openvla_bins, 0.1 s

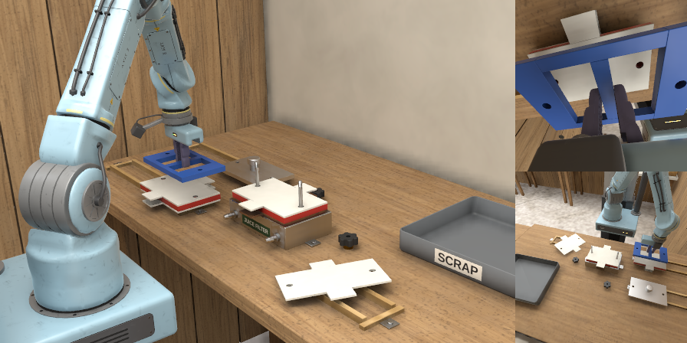R -174 -28 1624, 6 94 35, 58 25 -78, 15. Base. Camera 634, -5 -94 -35

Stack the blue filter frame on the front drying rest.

126 137 133 128 128 128 0 128 128 128
